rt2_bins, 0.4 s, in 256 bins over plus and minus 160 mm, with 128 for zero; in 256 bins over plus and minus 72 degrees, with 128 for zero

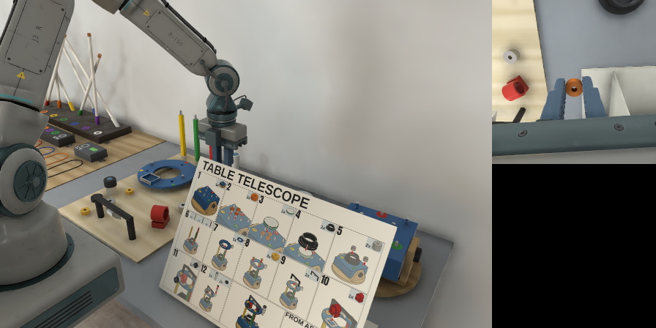R 500 -90 191, 0 1 -100, 4 -100 -1, 20. Base. Camera -124 -622 619, 72 53 -45, 60 -80 1

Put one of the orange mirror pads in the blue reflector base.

0 150 57 137 128 128 128 218 128 128 128
